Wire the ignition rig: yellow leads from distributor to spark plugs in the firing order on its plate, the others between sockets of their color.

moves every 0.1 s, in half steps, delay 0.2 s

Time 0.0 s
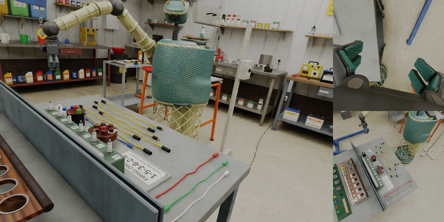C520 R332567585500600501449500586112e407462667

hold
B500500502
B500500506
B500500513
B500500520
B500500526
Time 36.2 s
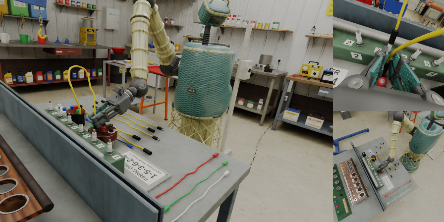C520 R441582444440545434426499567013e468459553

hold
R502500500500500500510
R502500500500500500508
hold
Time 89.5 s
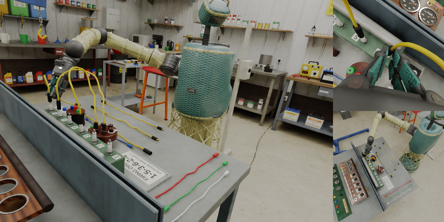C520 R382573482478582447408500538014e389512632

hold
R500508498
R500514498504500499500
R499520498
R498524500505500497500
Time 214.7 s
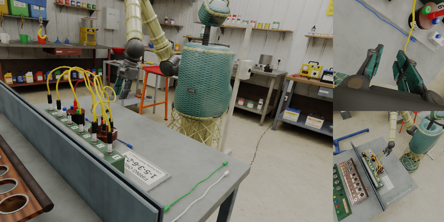C520 R450573509475597503415477547035e450441601

R450518568550490465500
R444524572548486465500
R445530571543482468500e450552487
R450536566538482473500e459548481
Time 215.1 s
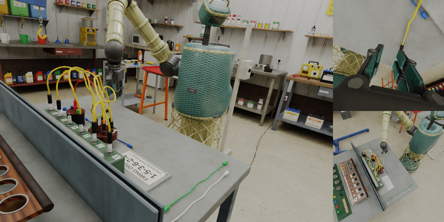C520 R440576523498593537407485534035e431454601

R458544558532484481500e462548480
R463554546524488488500
R470558538517492492500
R478554529510494494500
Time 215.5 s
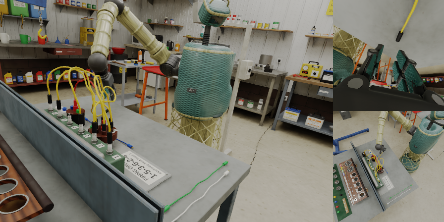C520 R430585536510580560402496520035e420466599

R484544521507496496500
R490530514
R494518507502498500500e490514499
R499506504500498500500e493508504
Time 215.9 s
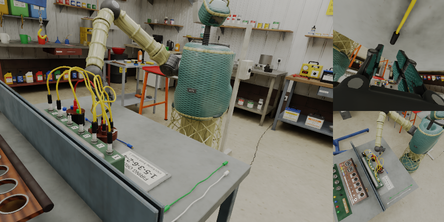C520 R425596542511574566401500517035e416473595

hold
hold
hold
hold
R499504496508494500504
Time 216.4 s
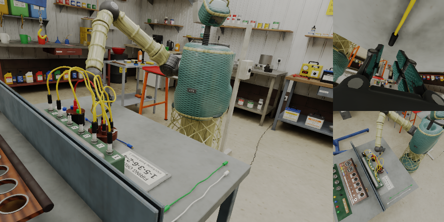C520 R425597542511574566401500516035e415475595

R500508494516486500500
R500510492521482499500
R501510496521482499500
R500510500521482499500
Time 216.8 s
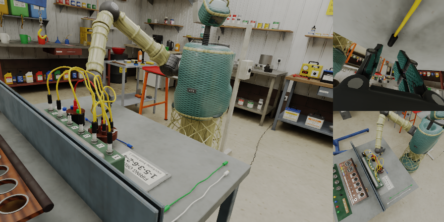C520 R425599541506569572400500509039e416476589

R500512500519484499500
R500524500510490501500
R500532500504496501500e497524479
R500528500
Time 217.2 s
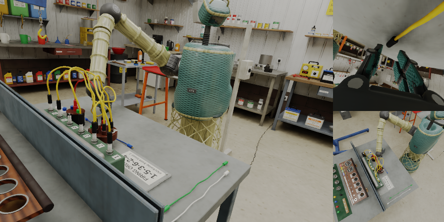C520 R424601541498558582400500497039e420479577

R500520500
hold
R502506500498500500462
hold
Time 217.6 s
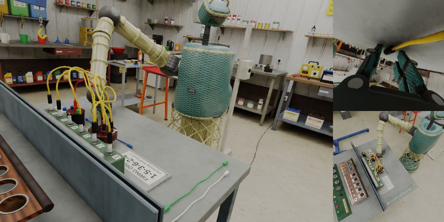C520 R424606541497557582400500496039e420483574

hold
hold
hold
hold
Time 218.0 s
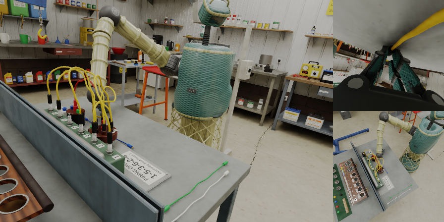C520 R424606541496557582400500496014e420483573

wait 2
R502494500
R502480500
R500460502
R501452502e502474523
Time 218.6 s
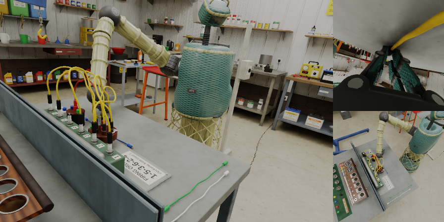C520 R424606541497557582400500496014e420483574

R502468500
hold
hold
hold
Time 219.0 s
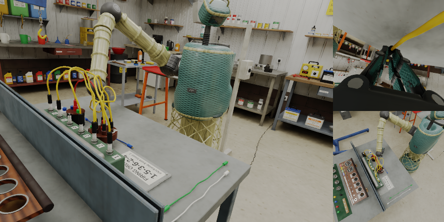C520 R424598541497558582400500496014e421478578

hold
hold
hold
R503486497496502499500
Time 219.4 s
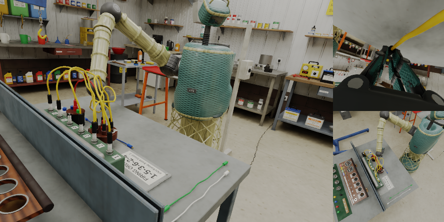C520 R424598541497557582400500496014e421478578

R503470495490504499500
R509452488479506501500
R516438479471510501500e494458573
R522424464461514500500e492456587
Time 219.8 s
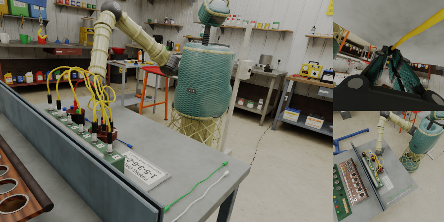C520 R425594540499562579400500498014e421476581

R527422449454516501500e498456588
R533432434450518502500e502462575
R537448419447520505500e504472557
R535468404447520507500e506478534
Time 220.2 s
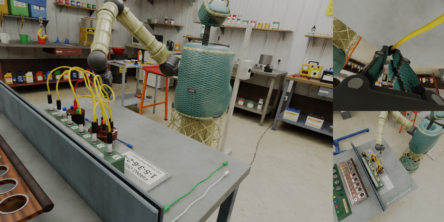C520 R430578531504583556400500508014e421466598

R534486393446520509500e511484515
R529496388446520511500e516484502
R521502386445520515500e520482493
R502504387444520517500
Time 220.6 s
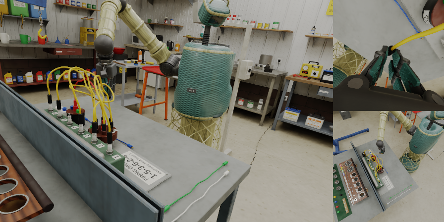C520 R437572510504598519403500523014e423461605

R485506389446520517500
R466504392448520520500e546472466
R452502397451518521500e557470455
R450498407458514518500e566472445
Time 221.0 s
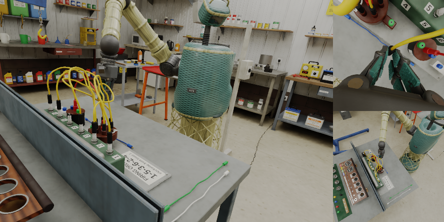C520 R436573485492598481408500538014e429456601

R452494413467512516500e567478439
R456490423478508513500e552490441
R462488432485506511500e534500449
R465486442488504507500
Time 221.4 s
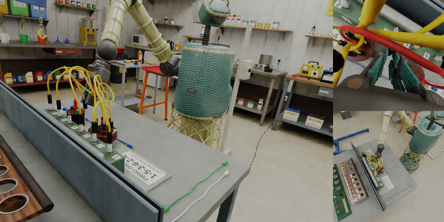C520 R425572466478587457412501547014e440451590

R471488453492504506500
R480492466495502505500
R489492479
R496494491
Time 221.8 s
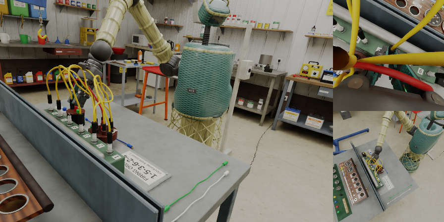C520 R418569454472583451413500550014e445453582

hold
R500496498502500500500
R502496499
hold
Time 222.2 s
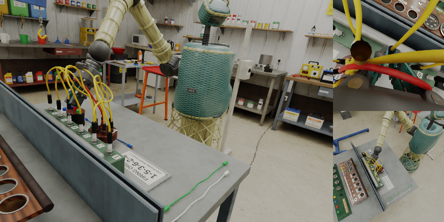C520 R417569452471581450414501550014e446453580

hold
R502500499
R502504499
R500512498
R500520500504500501500
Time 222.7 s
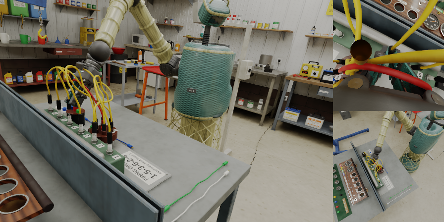C520 R417569452471581449414501550014e446453579

R502524500
R502522500
R502512500
hold
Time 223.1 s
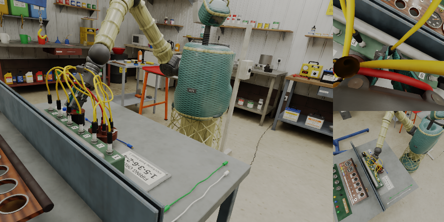C520 R417573452471582451414500550014e447454577

hold
hold
R500504498
R499502498
R497502495
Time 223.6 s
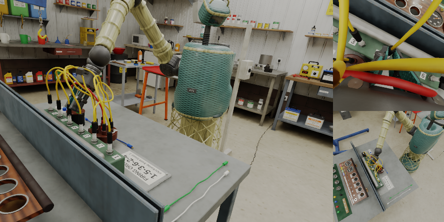C520 R417574452471582450414500550014e448454576

R496502493
hold
R500504498
R504504501
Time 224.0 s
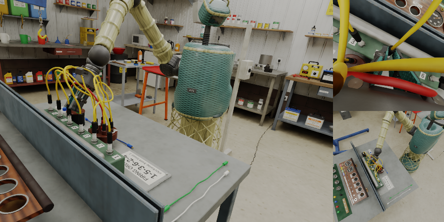C520 R417574452471582451414500551014e447454576

R505504505
R506502508
R504502507
R506502508
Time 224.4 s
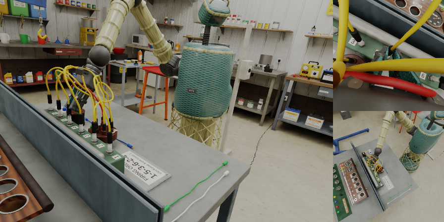C520 R417574452471582451414500550014e448454576

hold
hold
R505504503
R502508500503500497500
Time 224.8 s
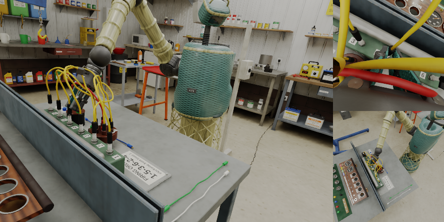C520 R417574453470581450414500550014e450452575

R497514497505500497500
R496520499505498495500
R498524500
R500524500505500497500
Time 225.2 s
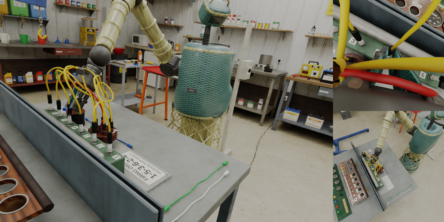C520 R417574452471582451414500551014e448454575

R500528498507500498500
R500534500509500496500
R502538500
R500540500
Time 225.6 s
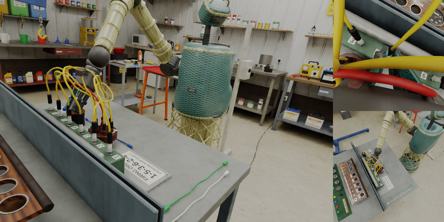C520 R417575452471582451414500550014e447455575

R500536500
R500536502
hold
hold
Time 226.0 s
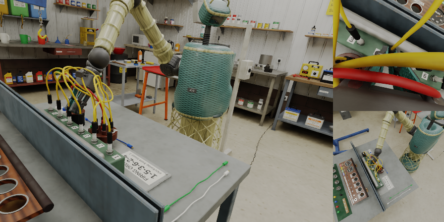C520 R417576452471582451414500550014e447455574

R500516500
R500498500
R500496500
R500496500
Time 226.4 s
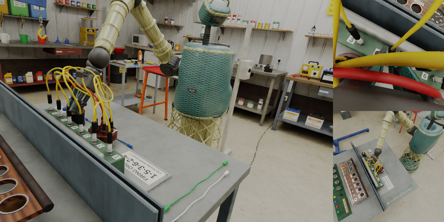C520 R417576452472583451413500550014e447455574

hold
hold
R500498500500500500510
R500498500500500500509
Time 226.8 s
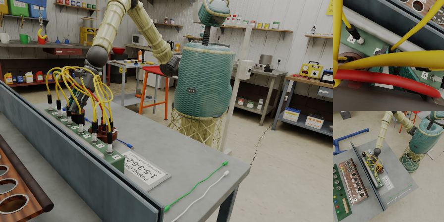C520 R417576452473585454413500550014e443457576

hold
hold
hold
hold
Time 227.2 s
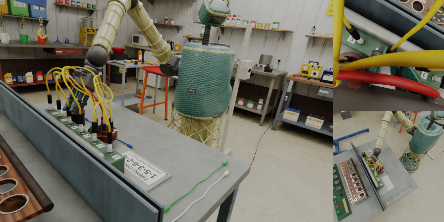C520 R417576452473584454413500550023e443457576

R506498508
R510494517
R519492532e511480521
R527490546e519470530
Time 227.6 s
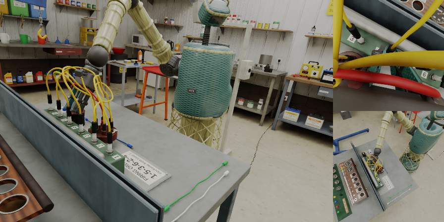C520 R417576453473584454413500550023e444456577

R536490561e534458536
R543490573500500500503e544452538
R548492578
R550490581500498498503
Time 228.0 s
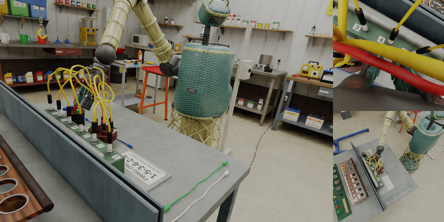C520 R424574464473584454414500550023e450449582

R553480574501492496500
R559468560498484493500
R563460528498470493500
R569452495495456495505
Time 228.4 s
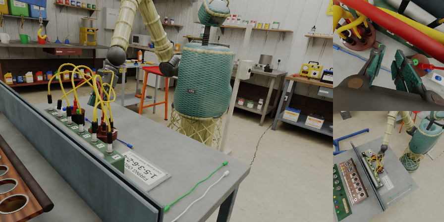C520 R432578478474589462413496550026e457442587

R569450472498446501500
R574452453500438508500
R579456432501432513500
R574478420508434517503
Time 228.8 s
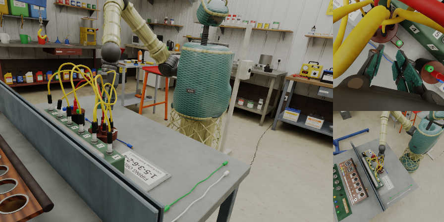C520 R443577473500596474403507523031e430458594

R560516404520436511500
R548520409525438508500e522564390
R544508425525438508500e540562384
R559498414522438512500e563554382
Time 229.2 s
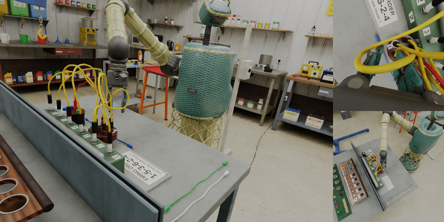C520 R458574456503599488403500476034e430468576

R580502390519436515500
R518506486501500502500 B500500500
R521506497492514498500e460490542
R540500479
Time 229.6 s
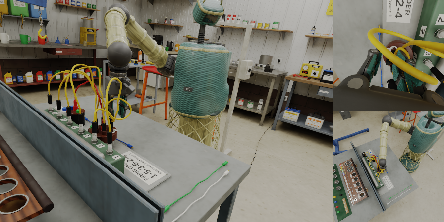C520 R459577450495599512417502445033e444480551

R536516472
R516504477
R507498487
R503500486
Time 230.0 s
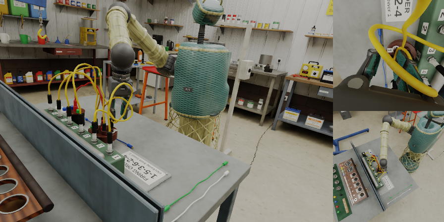C520 R461577451493599511413499451034e446478551

R497504487
hold
R499500489
R507502487
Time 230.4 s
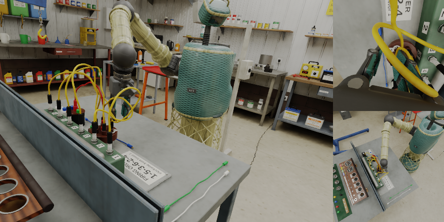C520 R461576451493599511413499452034e442477555

R509502490
R506500491
R502502492
R504504493
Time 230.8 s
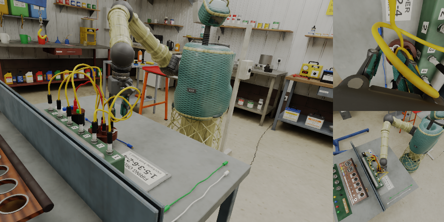C520 R460576452494599509413499450034e440477556

hold
hold
hold
R503500495
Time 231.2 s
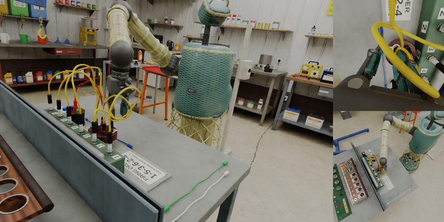C520 R460576452495599508413500450034e439477557

R502496500
R499492506
R493488511
R490482514
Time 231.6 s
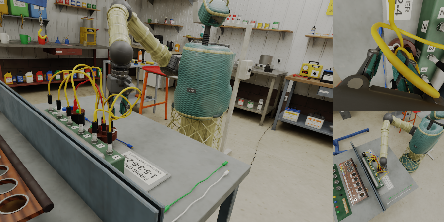C520 R459575453495600508414500450034e439476558

R488474514
R489466512
R491462510e489492520
R494456509e491490518
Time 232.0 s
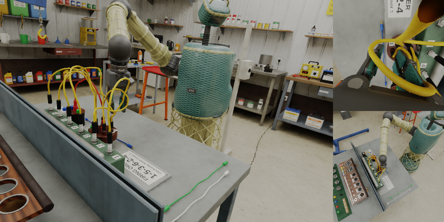C520 R458570455496600507414500449034e437474562

R494450507e497486518
R497442503e502482515
R500438502e507482514
R502438500e509480513
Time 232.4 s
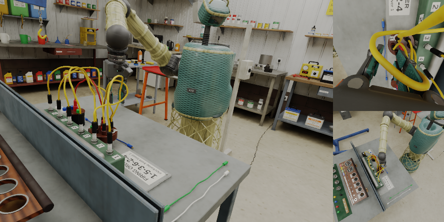C520 R456561457497600508414501449034e435471567

R500448500e508484510
R498462500
R500476502
R502484500
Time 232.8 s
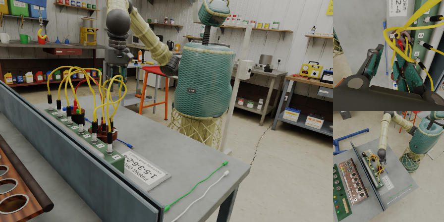C520 R456549458497600507414501449034e437467569

hold
hold
R500496500
R501496502
